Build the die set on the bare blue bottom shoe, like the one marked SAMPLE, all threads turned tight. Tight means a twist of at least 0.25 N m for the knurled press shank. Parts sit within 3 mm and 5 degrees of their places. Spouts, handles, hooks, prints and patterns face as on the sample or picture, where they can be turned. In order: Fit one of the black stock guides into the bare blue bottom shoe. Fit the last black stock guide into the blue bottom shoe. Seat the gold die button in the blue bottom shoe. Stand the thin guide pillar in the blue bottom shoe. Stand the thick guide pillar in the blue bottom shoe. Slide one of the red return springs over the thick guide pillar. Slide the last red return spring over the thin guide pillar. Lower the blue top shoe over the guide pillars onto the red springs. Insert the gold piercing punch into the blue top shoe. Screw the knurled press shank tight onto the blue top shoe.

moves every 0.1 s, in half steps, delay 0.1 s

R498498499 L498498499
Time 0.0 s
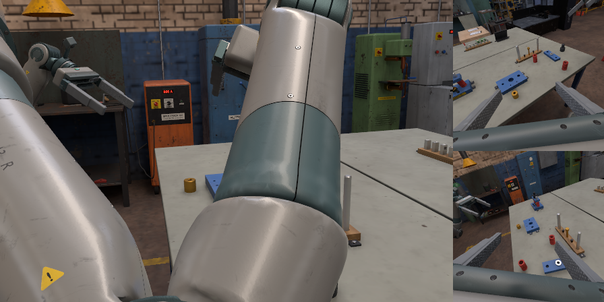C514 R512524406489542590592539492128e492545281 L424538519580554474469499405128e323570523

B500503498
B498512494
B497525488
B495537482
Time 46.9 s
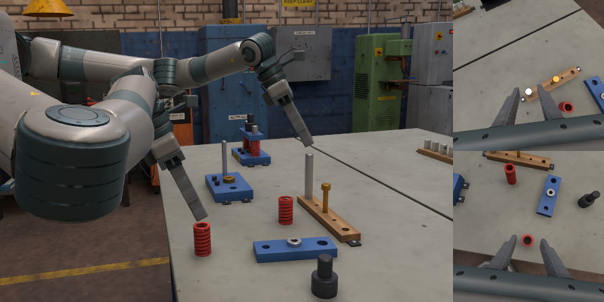C514 R484580432538592509524500403056e460528341 L551560494548588493486500401042e454519552

hold
hold
L502512501
L509528500
L511548501
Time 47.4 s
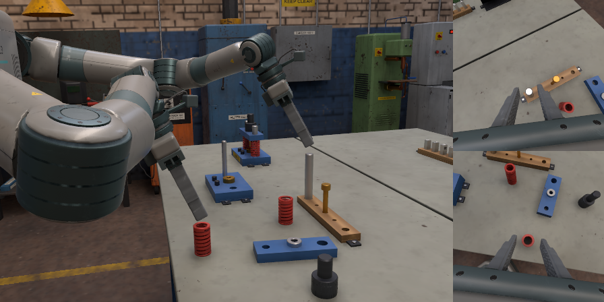C514 R484580432538592509524500403056e460528342 L552561494548588493486500401042e454519552

R499498502 L509556500
L504560502
L499556502499500497500
L496546503
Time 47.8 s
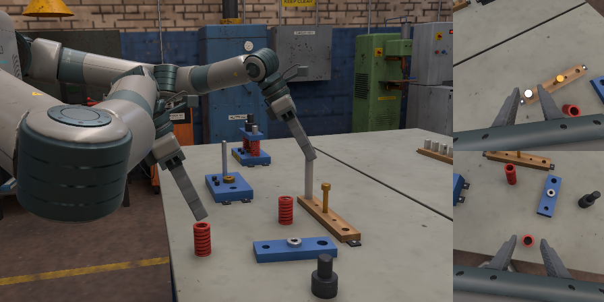C514 R484580432538592509524500403056e460528342 L554571494548588493486500401042e454523550

L496534503
L497520501
hold
L497500501
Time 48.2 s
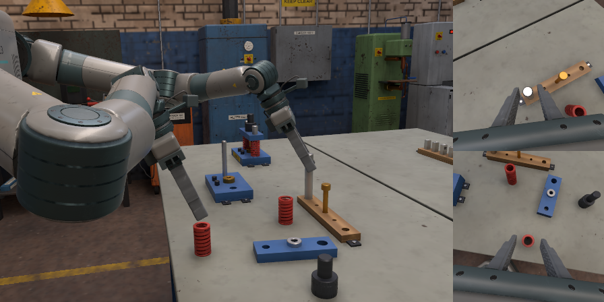C514 R484580432538592509524500403056e460528342 L554577494548587493486500401042e453527550

hold
hold
L496498503500500500460
L497498501500500500460
L497498501500500500461
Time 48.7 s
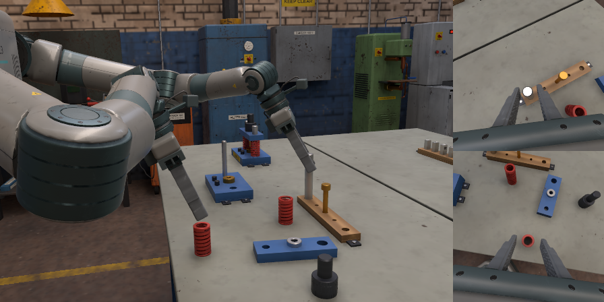C514 R484580432538592509524500403056e460528342 L553577494548587493486500401024e453527550

hold
L497488501
L497472501
L491450505
L475434510
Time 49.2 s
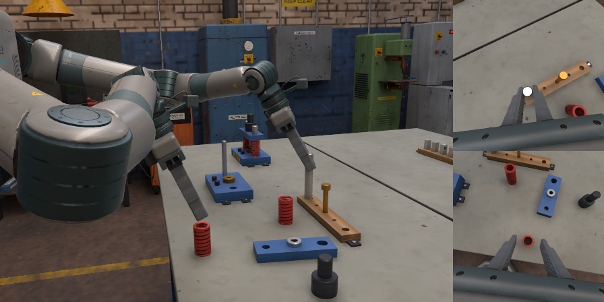C514 R484580432538592509524500403056e460528342 L553577494548587493486500401020e453527550

L448430519500498500500
L421436530
L400446540500496500500
L387458545500496500500
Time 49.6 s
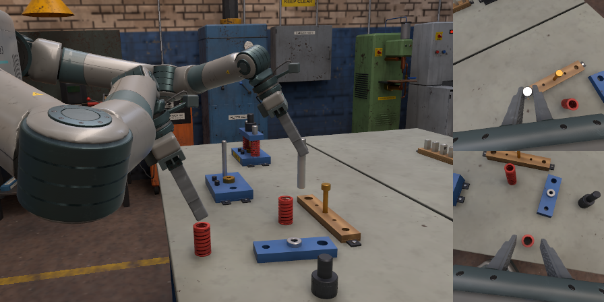C514 R484580432538592509524500403056e460528342 L547566496548587494486500401020e452523557

L380470546500496500500
L378478545500496500500
L378490545499496502500
L379500547499496502500
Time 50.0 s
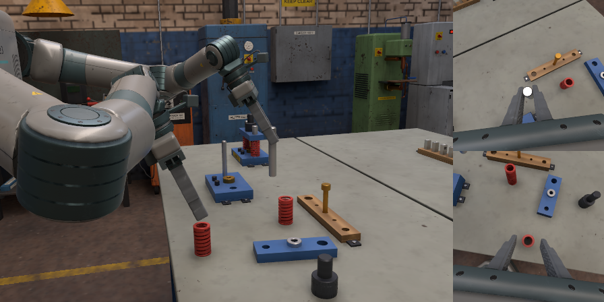C514 R484580432538592509524500403056e460528342 L528561504549587495489500401020e444524572

L387514545499496502500
L401530538500496500500
L426542528
L456548516
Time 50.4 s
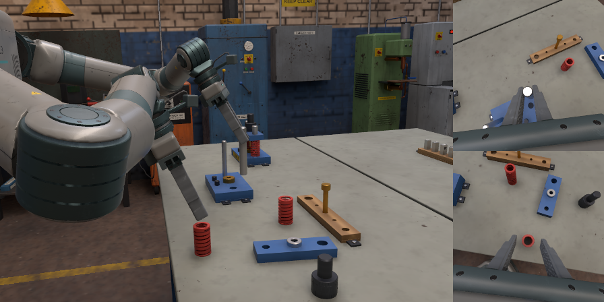C514 R484580432538592509524500403056e460528342 L509563511549587496491500400020e436528584

L479540507499498502500
hold
L496508500
hold
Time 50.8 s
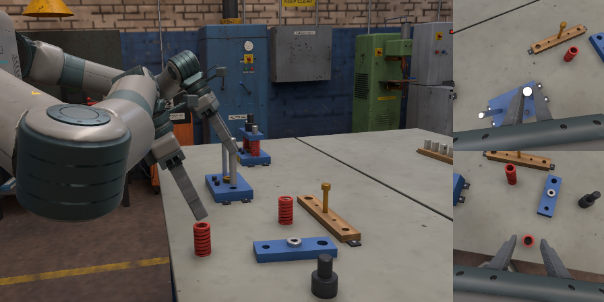C514 R484580432538592509524500403056e460528342 L504570513549587496492500400020e431533587

hold
hold
R505516503501502498500 L496498498501500498500
R513538504 L498500495
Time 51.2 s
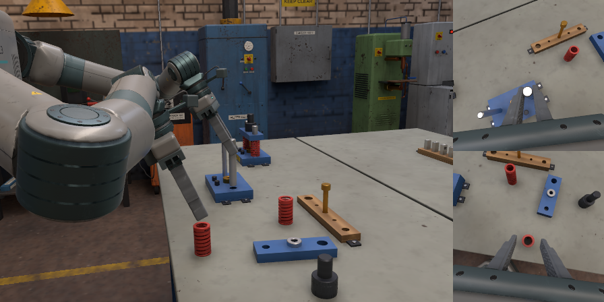C514 R484580432538592509524500403056e460528342 L504570513549587496492500400020e431533587

R514560503 L496502494
R510568503 L497502496
R502560501 L498506499
R497548501 L497508501
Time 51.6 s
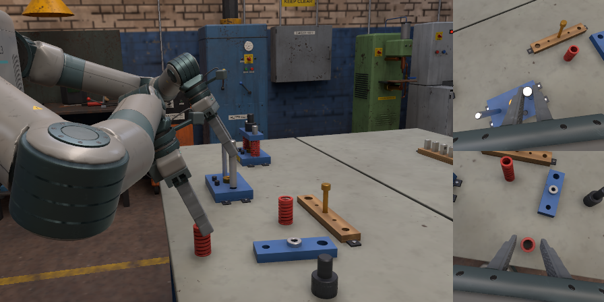C514 R487590432538592509523500403056e458533342 L504571512549587496492500400020e431534587

R497526501 L497516501
L496522503
R499502502 L497528501
Re504496502 L499540502
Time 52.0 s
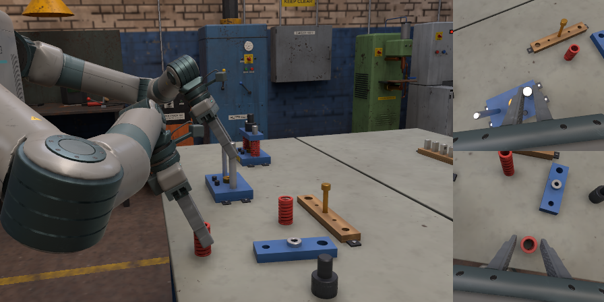C514 R487594432539592509524500403056e457536342 L504573512549587496492500400020e431535587

L501546503500500500500
L501554503
L501560503
L497564501
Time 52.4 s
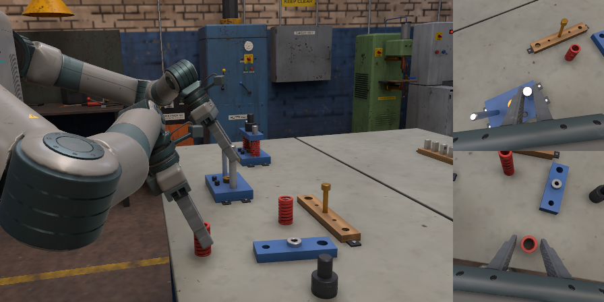C514 R486595432539592509523500403056e457535342 L504575512552586496492500400020e430537587

L496556503
L495544502
L495526502
L495512502
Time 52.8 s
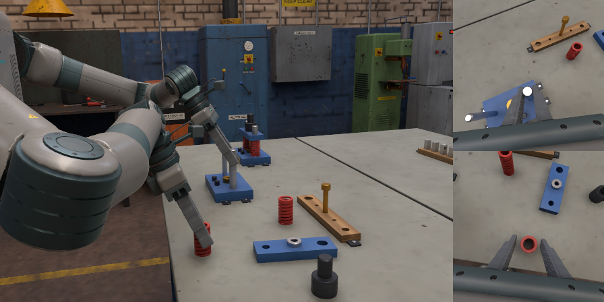C514 R486595432539592509523500403056e457535342 L504578512552585497493500400020e429539587

L493502501
L493496501
L495494502
hold
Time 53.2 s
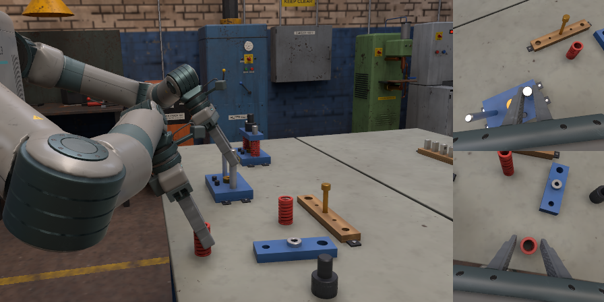C514 R487595433539592509523500403056e457536342 L504578512550586497493500400020e429539587

hold
hold
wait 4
R496498500
hold
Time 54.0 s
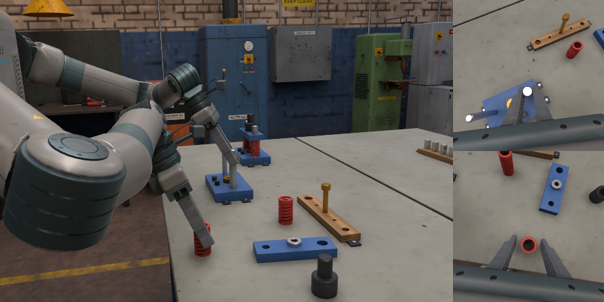C514 R487595432539592509523500403056e457535342 L504578512550587496493500400020e430538587

hold
hold
R498500499501500498460 L496496500500500500536
R498500499501500498460
R497498501500500500460
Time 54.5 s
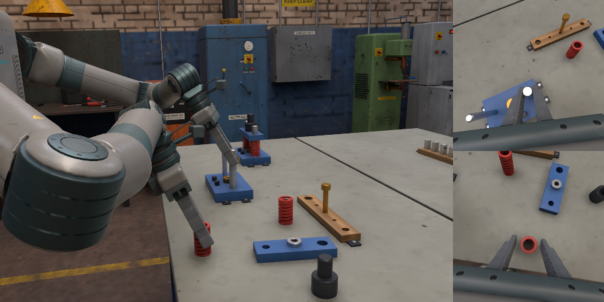C514 R487595432539592509523500403047e457535341 L504578512549587496493500400022e430538587

R497498501498500499490 L497500501
R499496502498500499490 L499498502
R499480506500498500490 L499478502
R501458516 L496452503e513468502
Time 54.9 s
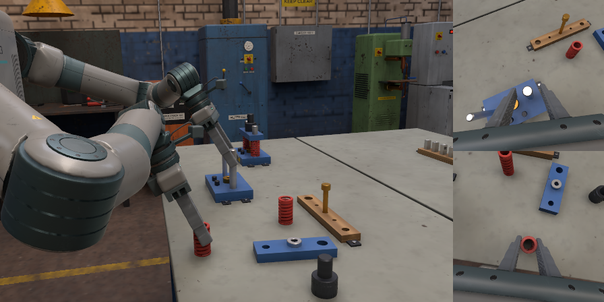C514 R487595432539592509523500403034e457536342 L504577512549587496493500400056e430538587

R507434541500494500500 L495418515500494500500
R512420571500490500500 L493394532501488503500
R518416596498486499500 L491390563500482504500
R520418610500484500500e574468603 L491400587500480504500
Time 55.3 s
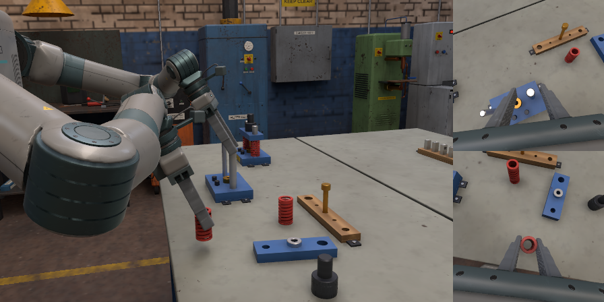C514 R488586438539592511526500404034e462533347 L504566514549587498495500400056e432531588

R520422617500482500500 L491416609500478504500
R523426621501482498500 L492428621500480504500
R523430621501482498500 L492442630500478504500
R522432622501484498500 L495452633500478504500
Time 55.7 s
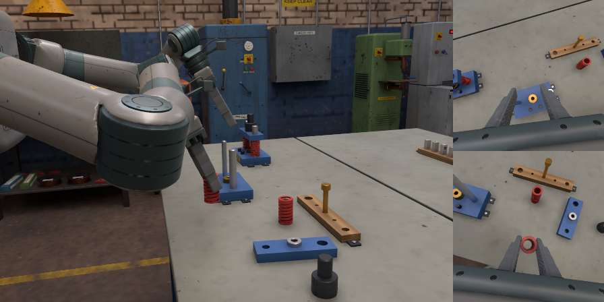C514 R492573457537592514536500407034e474527365 L503551530547588503507500400056e429521595

R522436622501484498500 L498462635500478504500
R524438623501484498500 L504470636500478504500
R526442624500484500500 L514484634500480504500
R525444626500484500500e524458610 L521498624500480504500
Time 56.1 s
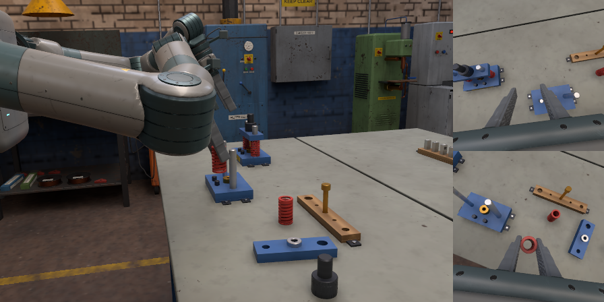C514 R496563478536592517544499410034e482522385 L502544553544590509520500402056e420516605

R524452628503484499500 L531510596501484503500
R525460626503484499500 L534518561499488502500
R524476614503484499500 L526516528
R519492596501486498500
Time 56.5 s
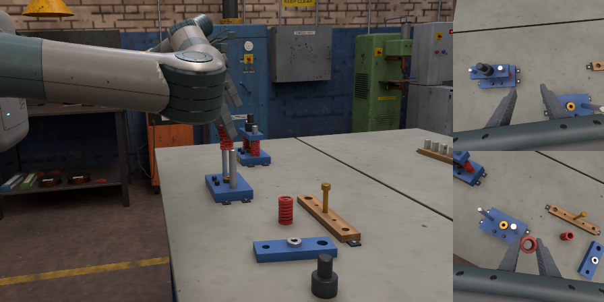C514 R501554500534592520553499415034e485515404 L507545572540591512529500404056e415515608

R512514562
R504528533501494498500
R500528509
hold
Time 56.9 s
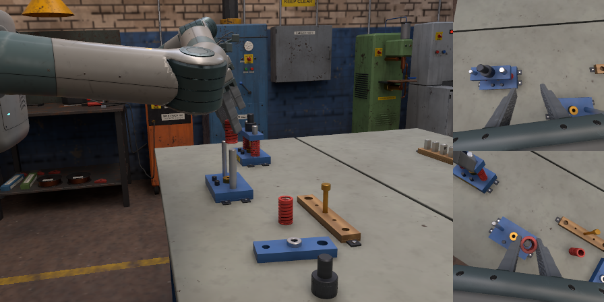C514 R503555513533592522558499419034e485514416 L509547573540591512530500405056e416516608

hold
L499498497
hold
hold
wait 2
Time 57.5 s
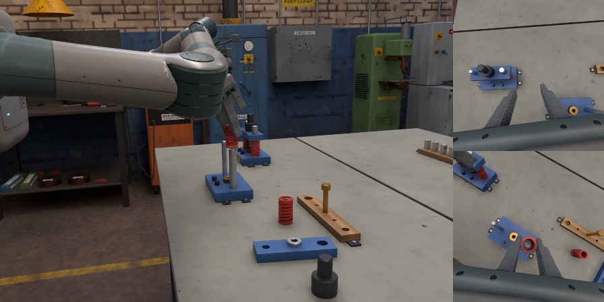C514 R503558514533592523559499419034e484515416 L509547573540591513530500405056e416516608

R498496495 L499496493
R499496493 L500496491
hold
hold
hold
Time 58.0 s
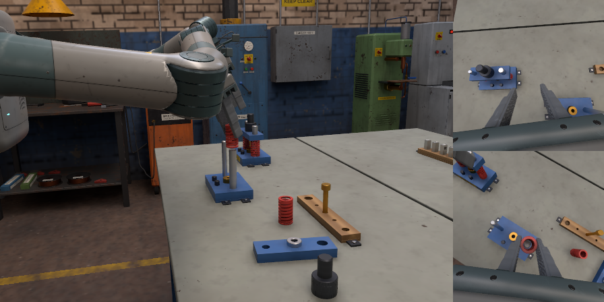C514 R504558513533592523559499419034e485515415 L509546572540591513531500405056e416516608

hold
R501500498
R501504498502500501500
R501504498
R499506497
R498508499
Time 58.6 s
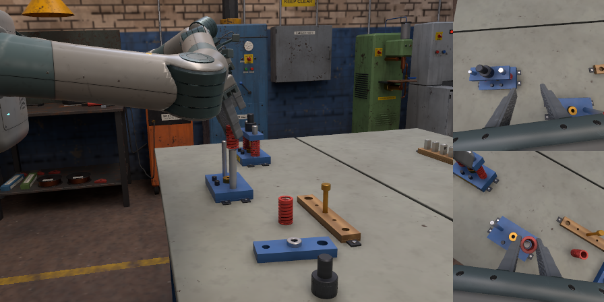C514 R504558513532592523559500419034e484516415 L509546572540591513530500405056e416516608

R496516498
R496532498
R497548496
R499564497
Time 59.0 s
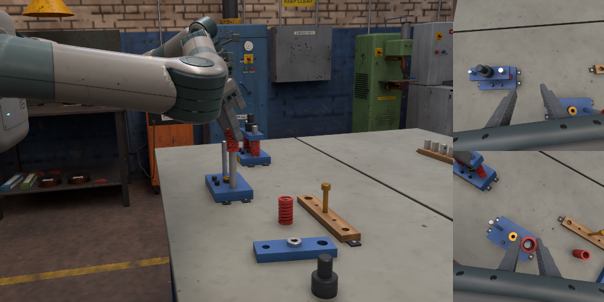C514 R504561513532592523559500419034e484518415 L509546572540591513530500405056e416516608

R499574497
R496580498
R497580496
R497574496
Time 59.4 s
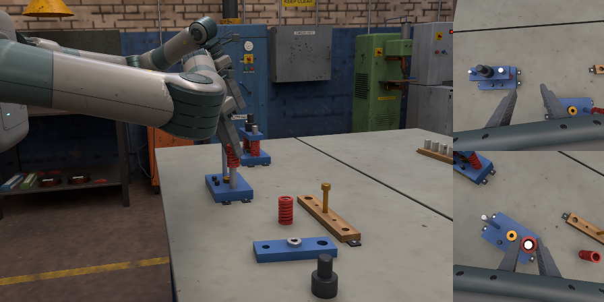C514 R504574513532592523559500419034e483525414 L509546572540591513530500405056e416516608

R497562496
R496546498
R496534498
R498518499
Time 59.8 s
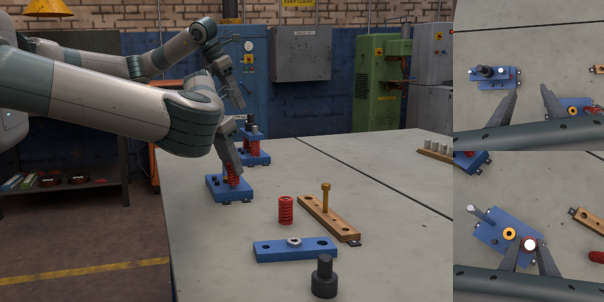C514 R504585513532592523559500419034e481532413 L509547572540591513530500405056e416516608

hold
hold
hold
hold
R499500497500500500540
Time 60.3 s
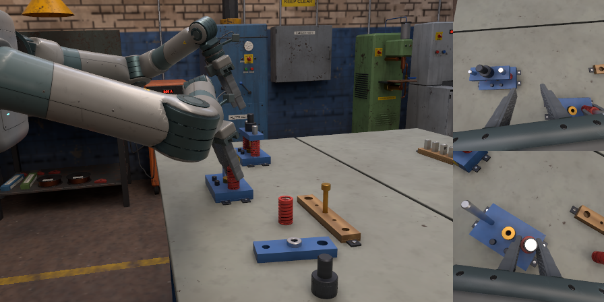C514 R504588513532592523559500419034e480533413 L509546572540591513530500405056e416516608

R499500497500500500540
R499500497500500500526
hold
R496498498
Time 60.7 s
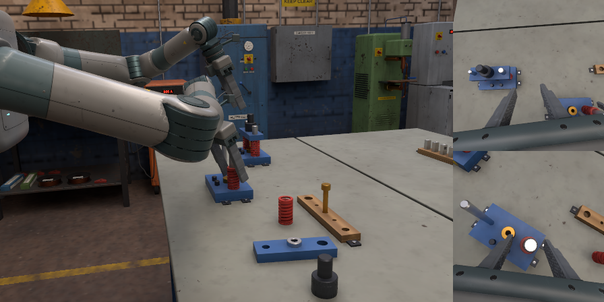C514 R504588513532592523559500419078e480533413 L509547572540591513530500405056e416516608

hold
R496486498
R499466497
R499436497500504500500
R500406496500508500500
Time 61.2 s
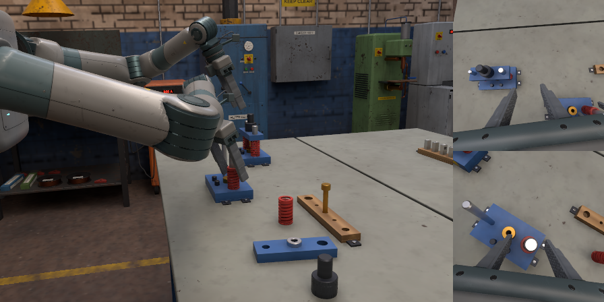C514 R504586513532592523559500419078e481533413 L509547572540591513530500405056e416516608

R501386485500512500500
R504378469501514498500
R507384445501516498500 L498498486
R510396420500518500500 L502498465503504499500
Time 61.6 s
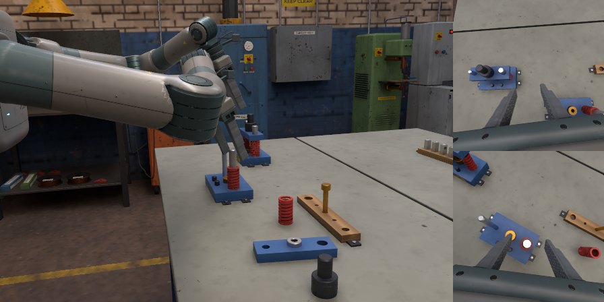C514 R504570512534592522554500416078e483524413 L509547572540591512530500405056e416516608

R513412402500518500500 L506504434503508499500
R517426388500518500500 L510512402501514498500
R519440380500518500500 L512522381500518500500
R519450376500518500500 L513528370500520500500
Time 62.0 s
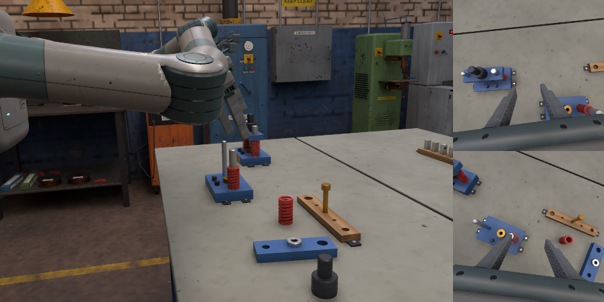C514 R507553497537591519545500411078e485515403 L510547564541590512527500404056e420517604

R520458374500518500500e490474397 L514532367501522498500
R519466371500518500500e485472395 L516534368501522498500e555518438
R520472369500518500500e479456389 L516536368499522497500
R522476370500518500500e472460388 L516534368499522497500
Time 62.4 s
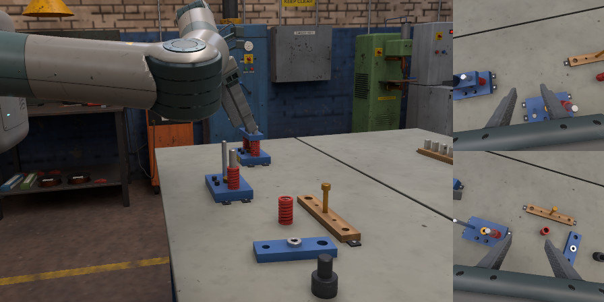C514 R510546476538591515535501406078e484511385 L513553542542590507515501401056e429520595

R522480368498518499500e467470390 L515536369499522497500
R524486369500518500500 L515536369500522500500
R524490369500518500500 L519538371500522500500
R529494369500518500500 L519538371499522497500
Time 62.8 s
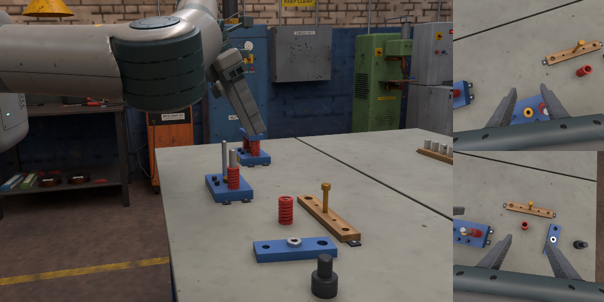C514 R514543454540591511525501403078e478505366 L517559520544590501502501400056e438524583

R530498370498518499500 L521540372499522497500
R531502373498518499500 L520540374499522497500
R536508377498518499500 L524542374499522497500
R541514384500518500500 L525544376499522497500
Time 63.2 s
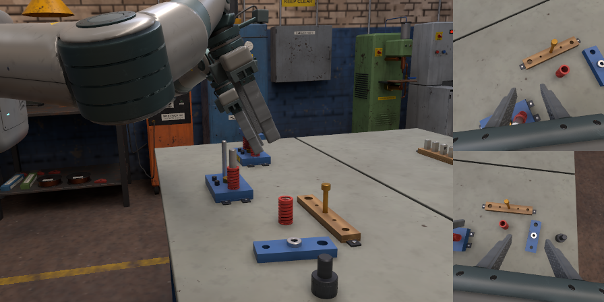C514 R520543432541591507515501401078e470506349 L521566498544590496489501401056e445527569

R546520407500514500500 L529548378499522497500
R545522440498510499500e481506475 L535550383499522497500
R535520470498506499500 L539548403499518497500
R520512492 L541540431499514497500
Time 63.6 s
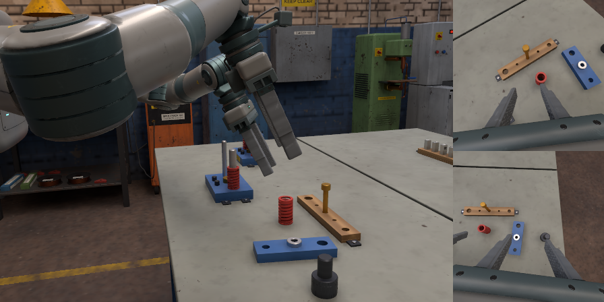C514 R528546415541591504506501400078e463507339 L526575476544589490476501403056e451531553

L530528461
L517514484
hold
hold
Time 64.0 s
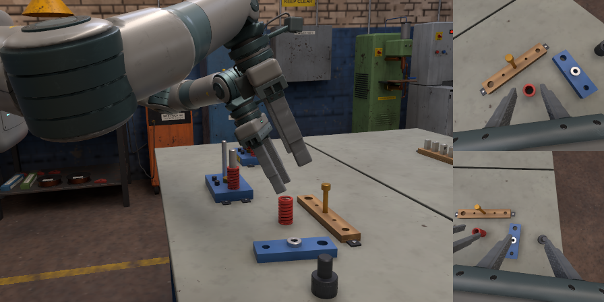C514 R531548413541591502505500400078e463507339 L532581467544589488470501404056e453532544

hold
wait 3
R496496505 L497498505
R496496507 L496498507
hold
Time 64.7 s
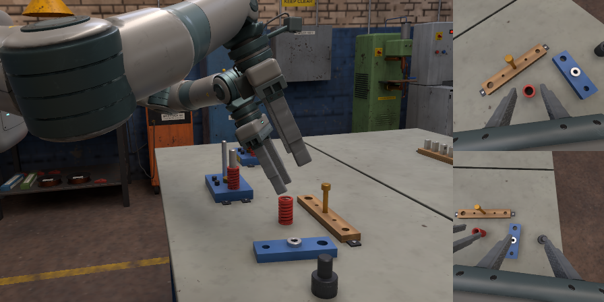C514 R530548413542591502505500400078e463507339 L532581467544589487470501404056e453532544

hold
hold
hold
L506514496497500501500
L512532493497502501500
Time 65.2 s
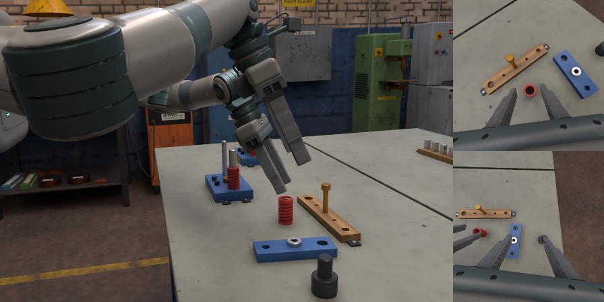C514 R530548414542591502505500400078e463507340 L532581467544589487471501404056e452532544

L512552493
R497498501 L507560495
L503556499
L499544502
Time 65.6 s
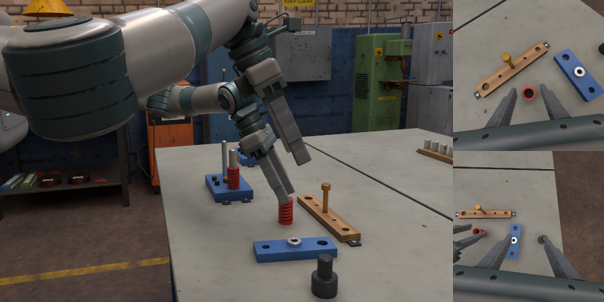C514 R531548414542591502505500400078e463507340 L534588466543589486470500405056e452536542

L496526503
hold
hold
hold
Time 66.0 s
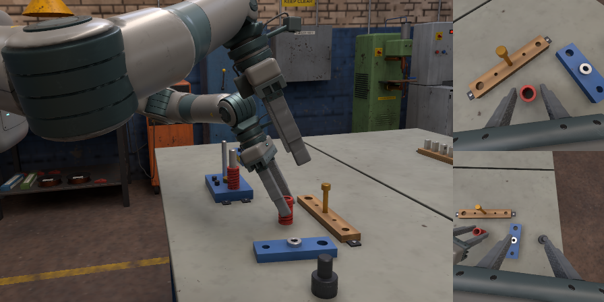C514 R530548414542591502505500400078e463507340 L534595466543589486470500405056e451539541

hold
L497498501500500500460
L497498501500500500460
L497496501500500500460
L497496501500500500490
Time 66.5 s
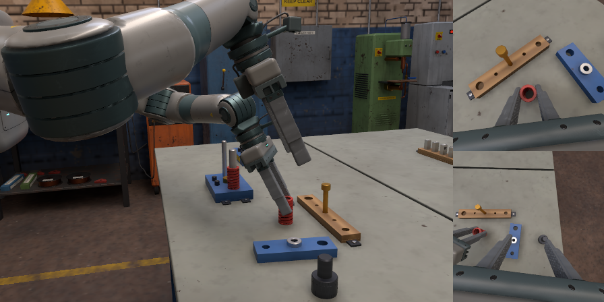C514 R530548414542591502505500400078e463507340 L534595466543589486470500405034e451539541

R497500505500494500500 L496486503500498500490
R499506511499482502500 L496466503500498500490
R498514517498466504500 L493436510500496500500
R498520521499450506500 L489406522500494500500
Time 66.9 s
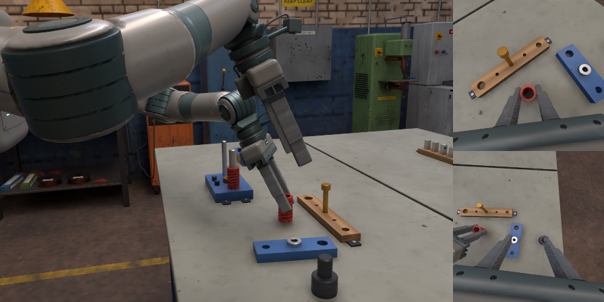C514 R531548415541591504511500401078e463507340 L534592466543589486470500404033e451538542

R497524523498438508500 L481390539500490500500
R497526525498430508500 L469388558500488500500
R497526523496428507500 L461396574500486500500
R496528522495428506500 L457406588500486500500
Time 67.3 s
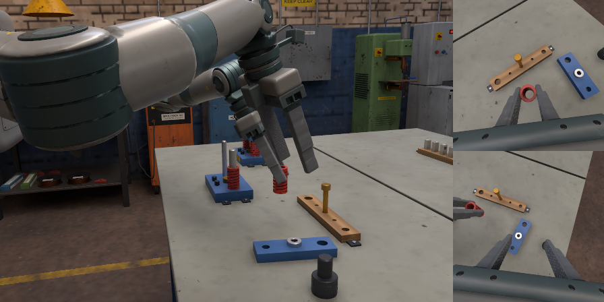C514 R531553418532593516545500411078e462509339 L531575473544589489476500403033e452531547

R496526522495428506500 L452418597500488500500
R495528520492428507500 L449426604500488500500
R496528518492428507500 L444436609499488502500
R494530517491428505500 L443444612499486502500
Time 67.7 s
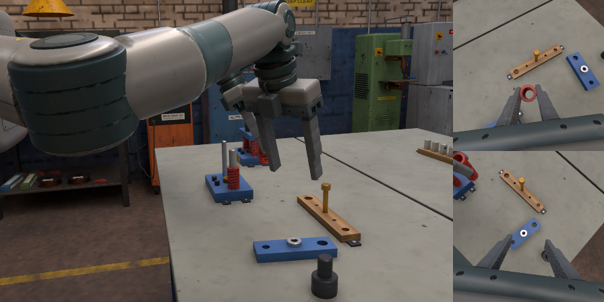C514 R530558422520595524578500437078e463511340 L523561489546589492483500401033e449525562

R495530515492428503500 L442450614499486502500
R495528515492428503500 L441458616500486500500
R496528513490428502500 L440464618502488501500
R496528512488428501500 L439472619502488501500
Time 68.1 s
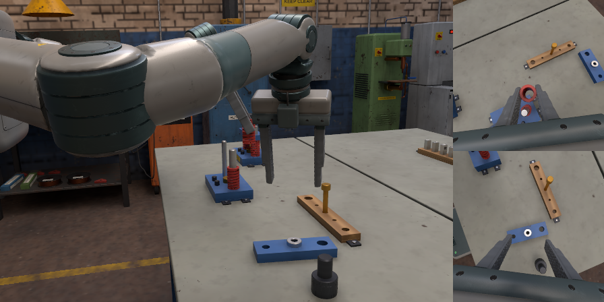C514 R530564424506597525597500475078e467513346 L514553508546589495491499400033e442522578

R496528512489428499500 L437478623501486503500
R497528510489428499500 L437488623499486502500
R496530509490428497500 L441500616499488502500
R497530510490428497500e522500542 L447516603500490500500
